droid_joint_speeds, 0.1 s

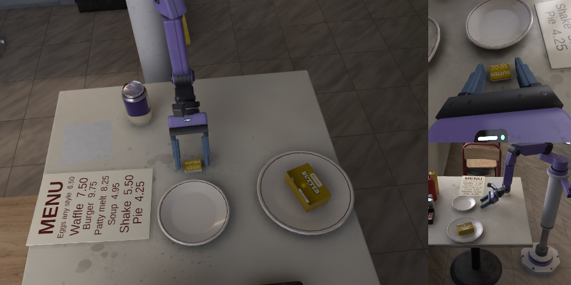R joints 43 -78 74 102 -144 48 -3, 538 106 22, 78 2 -63, 3 -100 0, 62. Camera 1067 130 831, -59 4 -81, 9 100 -2

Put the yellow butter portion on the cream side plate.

[0.00, 0.00, 0.00, 0.00, 0.00, 0.00, 0.00, 0.38]
